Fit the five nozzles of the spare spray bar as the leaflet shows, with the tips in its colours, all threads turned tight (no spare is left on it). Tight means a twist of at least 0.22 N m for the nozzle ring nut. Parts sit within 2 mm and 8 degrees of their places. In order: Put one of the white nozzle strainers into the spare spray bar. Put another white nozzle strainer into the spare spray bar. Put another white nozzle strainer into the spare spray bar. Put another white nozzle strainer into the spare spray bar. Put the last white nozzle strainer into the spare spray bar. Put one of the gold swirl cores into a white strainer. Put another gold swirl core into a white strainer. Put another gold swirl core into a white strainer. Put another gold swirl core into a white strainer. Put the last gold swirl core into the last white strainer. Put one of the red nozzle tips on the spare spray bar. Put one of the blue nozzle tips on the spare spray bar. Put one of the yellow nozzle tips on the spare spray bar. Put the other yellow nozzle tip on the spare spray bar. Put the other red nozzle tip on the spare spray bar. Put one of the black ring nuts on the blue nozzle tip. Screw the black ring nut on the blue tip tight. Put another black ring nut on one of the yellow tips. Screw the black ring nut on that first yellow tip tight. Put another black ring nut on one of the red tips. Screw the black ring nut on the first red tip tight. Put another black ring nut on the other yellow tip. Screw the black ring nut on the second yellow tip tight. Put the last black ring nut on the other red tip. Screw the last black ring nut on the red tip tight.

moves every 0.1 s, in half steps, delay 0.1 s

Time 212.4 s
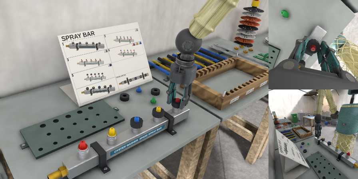C531 R549625445500600500582500442040e612467426

hold
hold
hold
R500500500500488500500
R500500500500448500500e528514542
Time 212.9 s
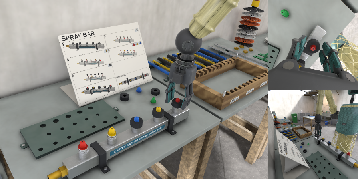C531 R549625445500600500584500445054e613467427

R500500500500406500500
R502500501498388501500
R500500500500386500500e556538582
R499500498500386500500
R500500500500386500500
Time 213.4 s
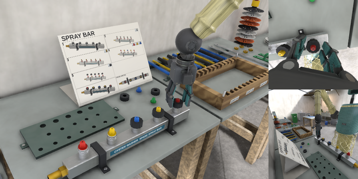C531 R549625445500600500592500540054e627476446

R500502500500388500500e549552571
R499500498500388500500
R500500500498388501500e545556562
R500500500498388501500e541556559
R500500500500388500500
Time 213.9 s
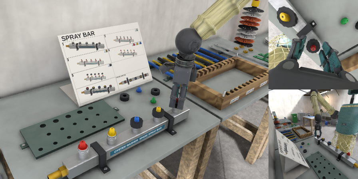C531 R549625445500600500499500600054e639490464

R500500500500386500500e529550546
R499500498500390500500
R499502498500392500500e525548537
R499500498500392500500
R500500500498392501500e521542529
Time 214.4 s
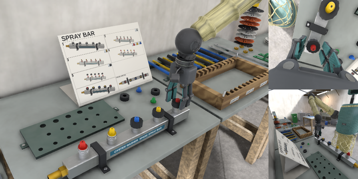C531 R549625445500600500419500558054e646503474

R500498500498394501500
R502500499500396500500e517538524
R499500498500396500500
R499502498500396500500e512534520
R499500498498398501500
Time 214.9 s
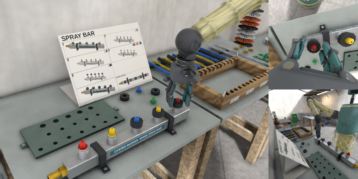C531 R549625445500600500407500464054e650512480

R500500500498398501500
R500500500500412500474e508524512
R499500498500452500500
hold
hold
